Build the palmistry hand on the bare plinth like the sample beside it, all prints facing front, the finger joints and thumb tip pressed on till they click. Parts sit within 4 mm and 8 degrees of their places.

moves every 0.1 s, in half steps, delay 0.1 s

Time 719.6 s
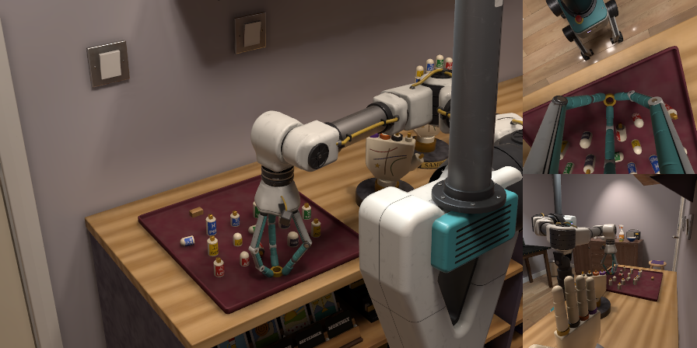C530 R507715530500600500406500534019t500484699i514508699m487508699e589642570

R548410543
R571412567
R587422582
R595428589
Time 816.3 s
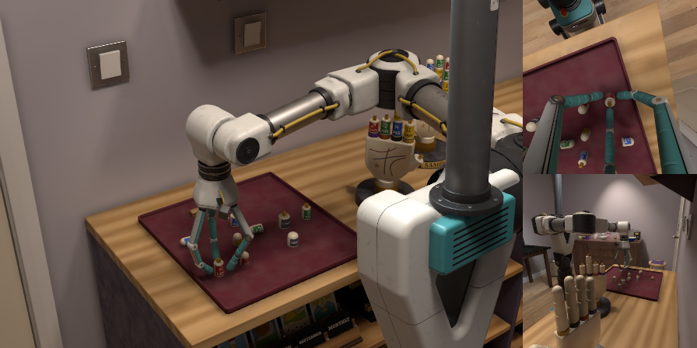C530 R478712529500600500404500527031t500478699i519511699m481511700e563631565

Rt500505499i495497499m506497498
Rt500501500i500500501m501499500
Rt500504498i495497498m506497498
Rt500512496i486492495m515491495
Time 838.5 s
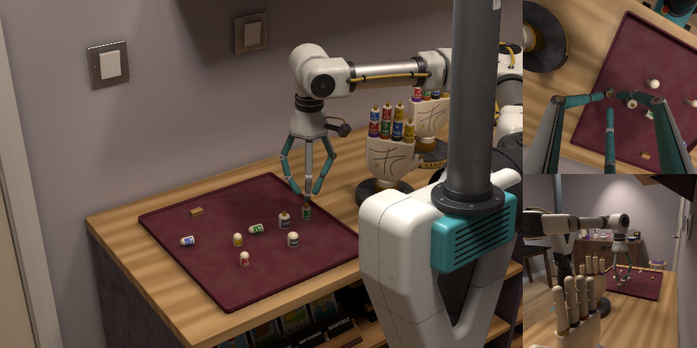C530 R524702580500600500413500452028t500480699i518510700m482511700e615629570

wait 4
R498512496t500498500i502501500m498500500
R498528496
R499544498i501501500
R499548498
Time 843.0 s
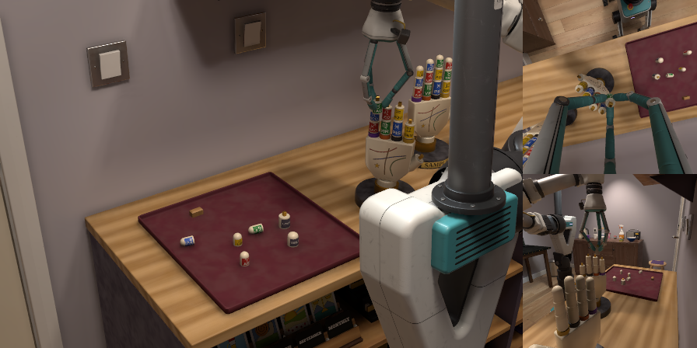C530 R562653593500600500403500522013t500488698i511507699m488507699e640615560

R605478531500542500500e563498464
R586510525499532498500e555514471
R557528516499520498500
R528526506
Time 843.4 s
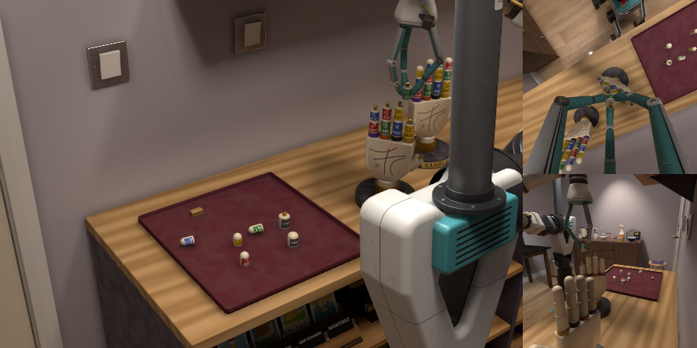C530 R578650597500600500410500543013t500488698i511507699m488507699e649614555

R512516501502504499500t500516495i476487489
R504504498502502499500
hold
hold
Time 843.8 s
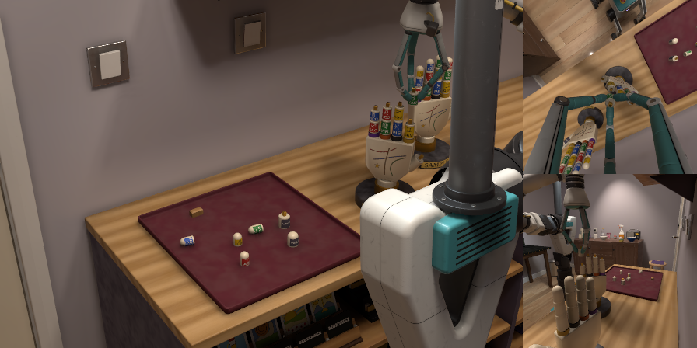C530 R580653598500600500411500545013t500487698i511507699m488507699e652616553

hold
R498496496
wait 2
R496510488500506504500
R497524479502510508500
R497536479
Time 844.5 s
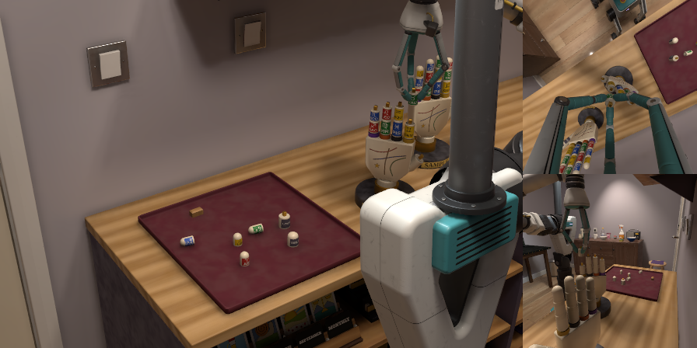C530 R580653598500600500411500546013t500487698i511507699m488507699e652616553

R497536486
R498530492
R498526496
R500522496
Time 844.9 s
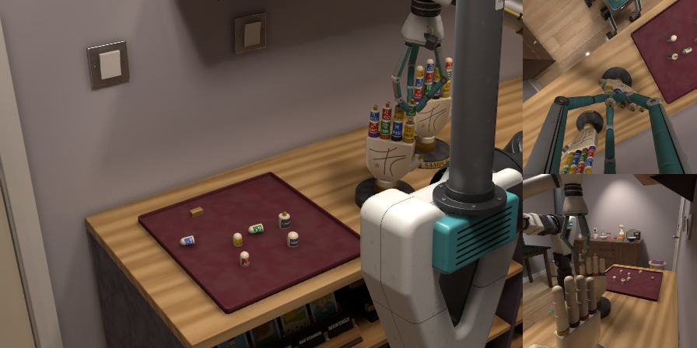C530 R580659596497600501413497549013t500487698i511507699m488507699e656619552

R500524496
R498528496
R498532496
R499528498t500516495m523488490
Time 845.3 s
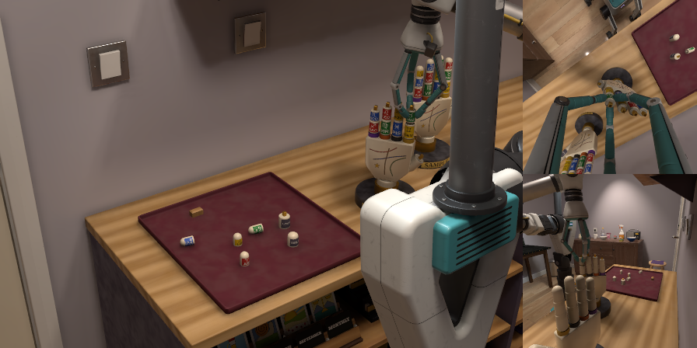C530 R580662596497600501413497549013t500487698i511507699m488507699e657620551

hold
R499514498t500517494i478487490m523487490
R499508498
R499502498
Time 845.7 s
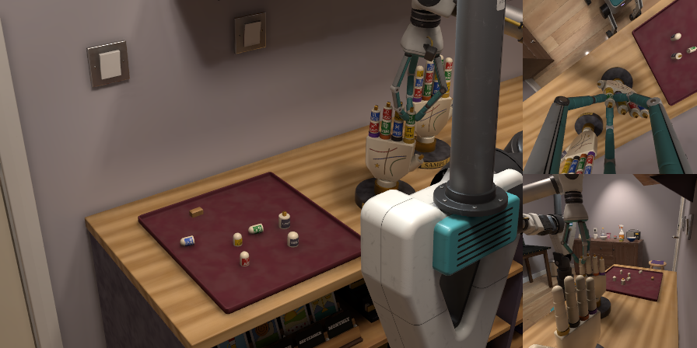C530 R580664596497600502413496550013t500487698i511507698m488507698e657621551

R499498498
hold
R498498496
hold
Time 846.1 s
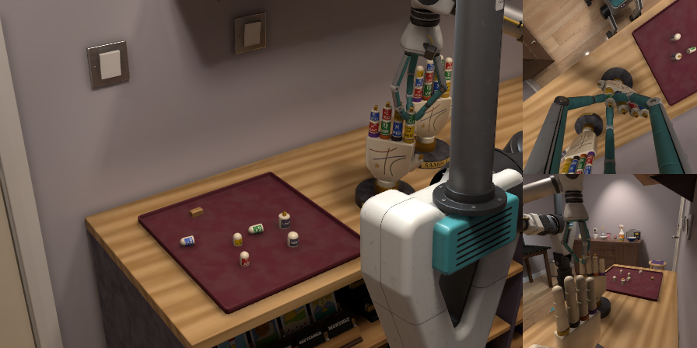C530 R580663596497600501413497549013t500487698i511507699m488507699e657621551

hold
hold
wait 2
Rt500509497i488493495m512493495
Rt500501500i500500501m500500501
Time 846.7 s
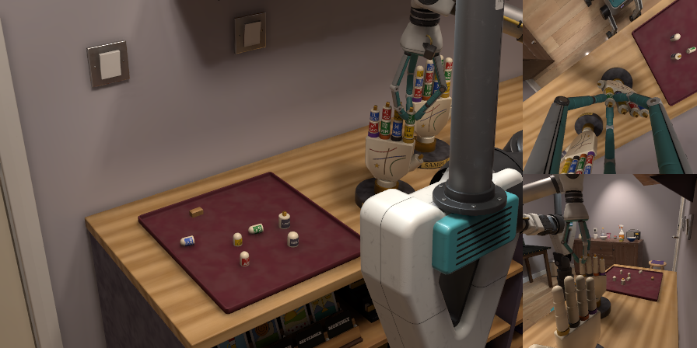C530 R580663596497600501413497549014t500487698i511507699m488507699e657620551

Rt500499500i501500500m499500500
Rt500498500i501501500m499501500
Ri501501499m499501499
Rt500498500i502501500m498501500
Rt500497500i503501500m498501500
Ri503501500m498501500
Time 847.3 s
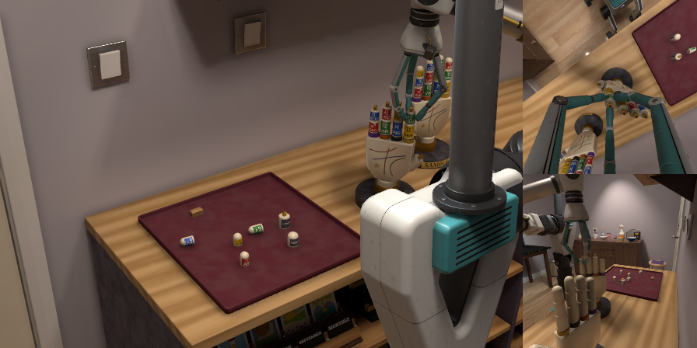C530 R580663596497600501413497549019t500484698i513508699m485508699e657621551

Rt500498500i503501500m498501500
Rt500498501
R501484497t500498501i502501501m499501501
R501460497
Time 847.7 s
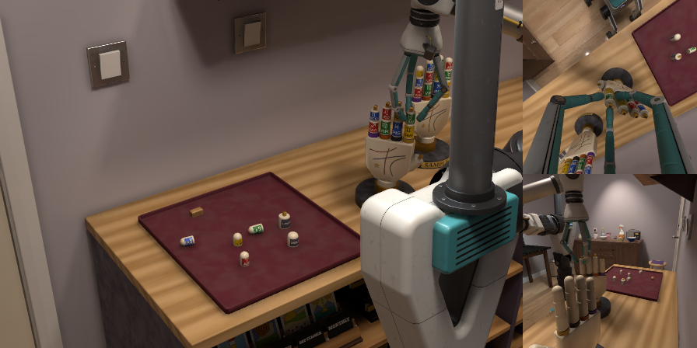C530 R580663596497600501413497549026t500480699i517510699m483510699e657621551

R486438494501504497500
R463424485504508494500
R429442473505514487500e434450533
R396476462508520480500e411448542
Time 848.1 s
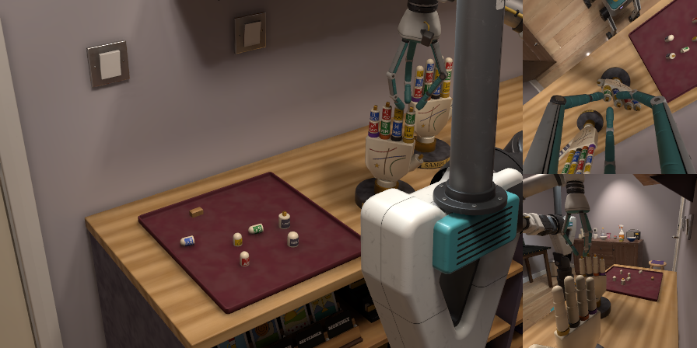C530 R577655595499600502414498551028t500480699i518510700m482510700e654618553

R375514455510526475500e395436541
R366542450512528474500e382428536
R366556450514530473500e370428531
R371566450516530474500e359428523
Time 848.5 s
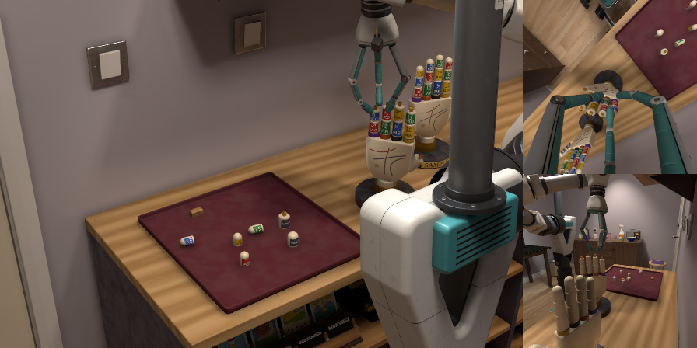C530 R558657589513599506422506563028t500480699i518510700m482510700e637607560

R371572452517530476500e349444519
R374576453517528476500e336464516
R375578455518528478500e327484512
R374580453520528477500e320496502
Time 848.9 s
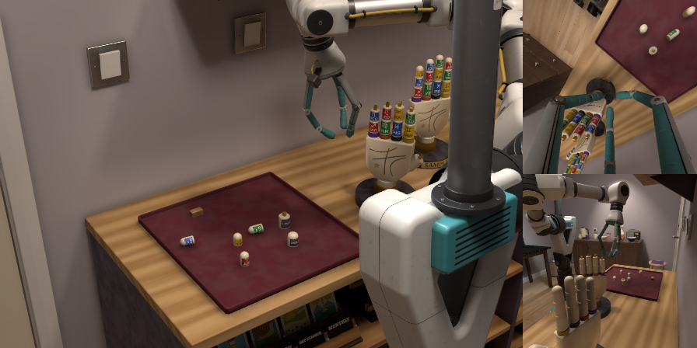C530 R539668583529595511435511575028t500480699i518510700m482510700e613597564

R374580453521528479500e310488482
R372578454522526478500e301498467
R374578453522526478500
R374578453525524479500
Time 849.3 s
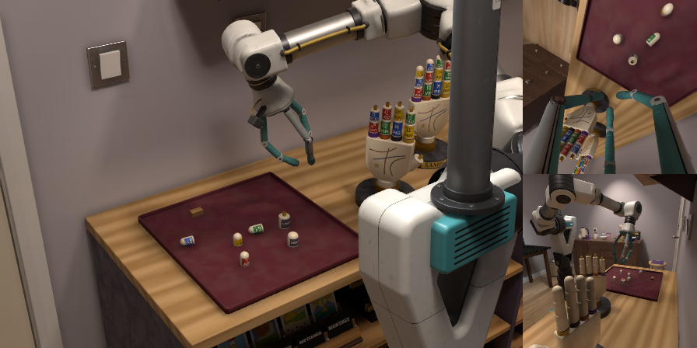C530 R520681577543589515449510585028t500480699i518510700m482510700e582595562

R375578455525524479500
R379578455526522480500
R396574460522518482500
R427568469516512488500e389570439
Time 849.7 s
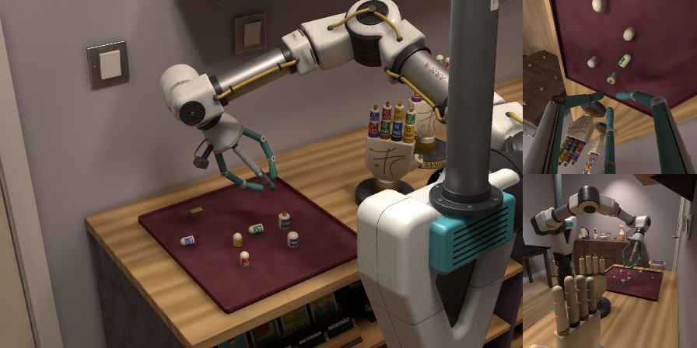C530 R500693571556580520462504593028t500480699i518510700m482510700e551603554

R458552483e435554463
R482530491506502499500e471528483
Re488516495
hold
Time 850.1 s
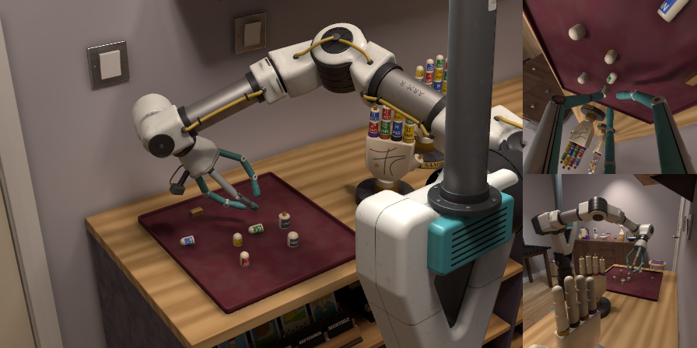C530 R493701568561576521466500594028t500480699i518510700m482510700e536613546

hold
hold
Rt500492500i494497500m506497500
hold
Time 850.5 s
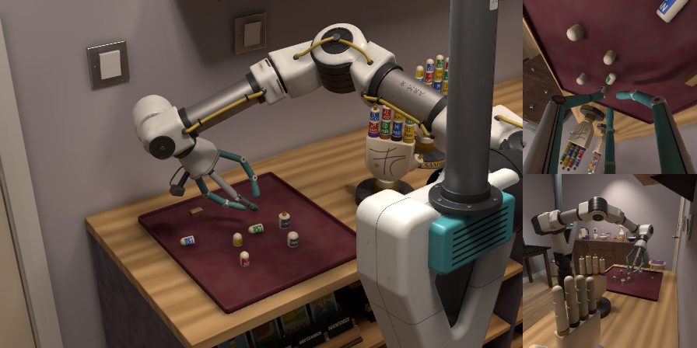C530 R493701568560577522466500594028t500479699i518510700m482510700e536613546

Rt500492500i494497500m506496500
Rt500491500i494496500m506496500
Rt500491500i495497500
Rt500493500
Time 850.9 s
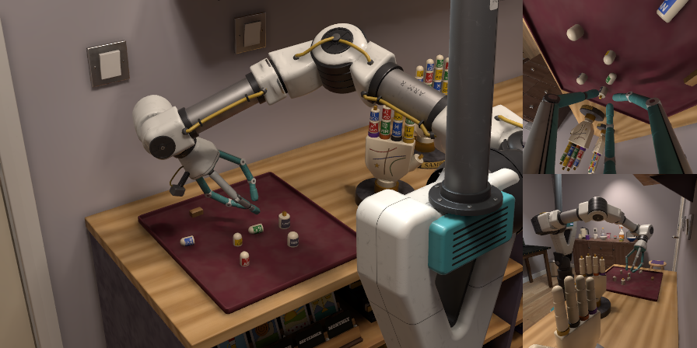C530 R493701568560577522466500594024t500467699i510506700m491505700e536613546

hold
hold
hold
R501518497
R501538497
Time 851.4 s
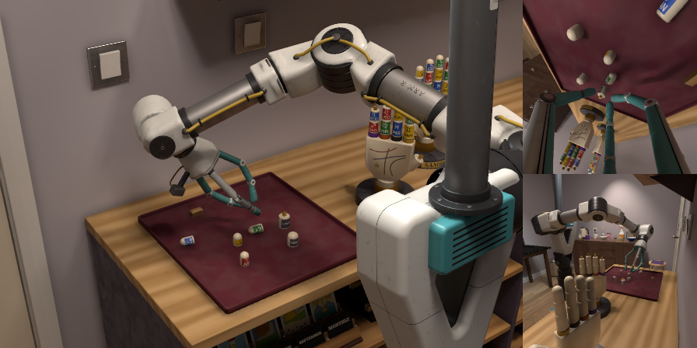C530 R493701568560577522466500594024t500462699i508504700m493504700e536613546

R503558496
R501564497
R501556497
R501546497
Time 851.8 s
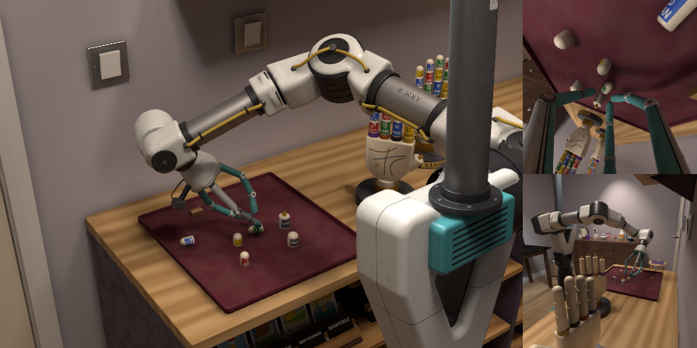C530 R494710568561577522466500594024t500462699i508504700m493504700e535618546

hold
R501512497
R499502498
hold
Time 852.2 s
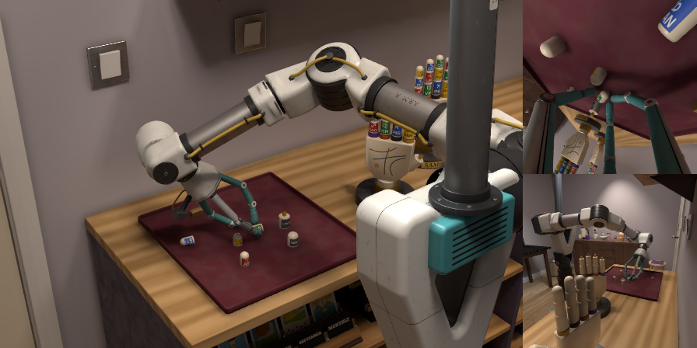C530 R494715568561577522466500594024t500462699i508504700m493504700e535622547

hold
hold
Rt500503502i498499500m502499500
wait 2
Rt500505501
